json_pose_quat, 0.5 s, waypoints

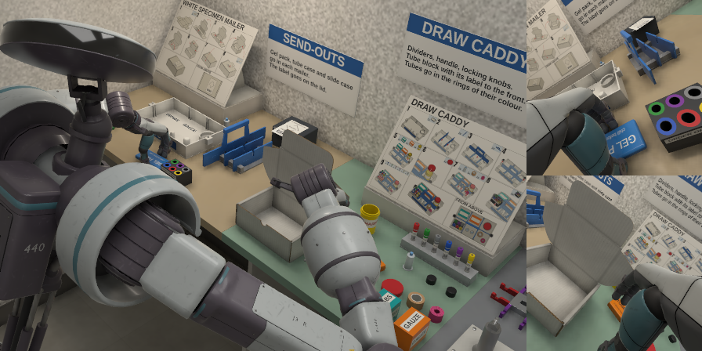R 630 -181 995, 7 1 -100, 98 16 7, 81, tips 21 7 153, 30 108 155, 6 109 154. L 623 510 871, 2 1 -100, -99 -16 -3, 55, tips 21 -21 153, 30 -95 154, 6 -98 154. Base. Camera -387 -864 1963, 62 55 -56, 70 -72 7
{"right": {"position": [0.630, -0.181, 0.995], "rotation": [0.022, 0.648, 0.761, 0.029], "gripper": 0.081, "thumb": [0.021, 0.007, 0.153], "index": [0.030, 0.108, 0.155], "middle": [0.006, 0.109, 0.154]}, "left": {"position": [0.623, 0.510, 0.871], "rotation": [0.011, -0.762, 0.648, -0.006], "gripper": 0.055, "thumb": [0.021, -0.021, 0.153], "index": [0.030, -0.095, 0.154], "middle": [0.006, -0.098, 0.154]}, "base": [0.000, 0.000, 0.000]}

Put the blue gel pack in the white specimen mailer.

{"right": {"position": [0.631, -0.181, 0.995], "index": [0.031, 0.108, 0.155]}, "left": {"position": [0.623, 0.511, 0.904], "rotation": [0.015, -0.762, 0.648, -0.009], "gripper": 0.039, "thumb": [0.023, -0.035, 0.151], "index": [0.029, -0.084, 0.153], "middle": [0.006, -0.090, 0.153]}}
